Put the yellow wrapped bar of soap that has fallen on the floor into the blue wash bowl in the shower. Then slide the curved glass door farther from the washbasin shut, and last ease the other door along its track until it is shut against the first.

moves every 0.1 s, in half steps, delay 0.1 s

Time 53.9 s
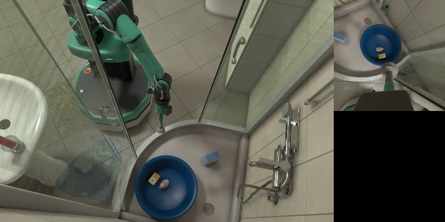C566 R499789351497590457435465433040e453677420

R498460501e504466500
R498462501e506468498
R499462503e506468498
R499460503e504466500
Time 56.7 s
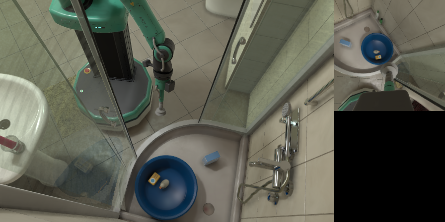C566 R499737351497590457435465432040e453623420

R498496501
hold
hold
hold
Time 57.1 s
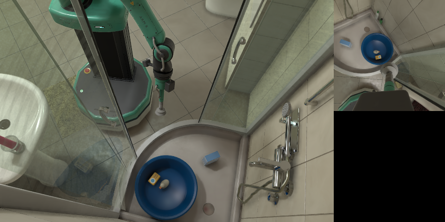C566 R499736351497590457435465432040e454622420

R511490536498494501500
R525484569498488504500
R537480593498486504500
R540482600498484504500
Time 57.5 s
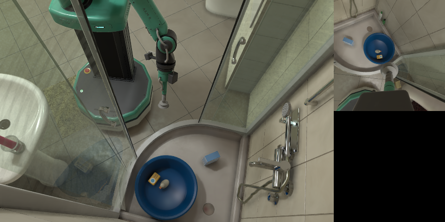C566 R502734360498589455439463429040e454619424

R544482604498482504500
R546482603498482504500
R549482604498482504500
R551482603499482503500
